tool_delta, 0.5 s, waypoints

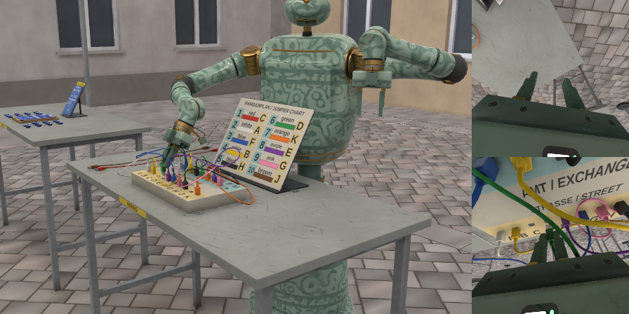R -243 452 1714, -43 84 -33, 58 -2 -81, 14. L 399 249 1539, -5 99 -16, 97 1 -25, 50. Base. Camera 1395, 0 24 97, 100 1 0

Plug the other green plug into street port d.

R506497509499500501486 L500500500 B500500500
